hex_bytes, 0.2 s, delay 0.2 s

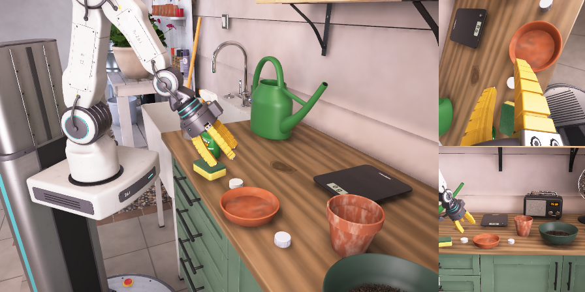R 16 364 778, 59 80 -9, -50 28 -82, 62. Camera 478, 0 40 92, 100 1 0

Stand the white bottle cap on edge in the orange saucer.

76A8618AC7B37CEC2768B
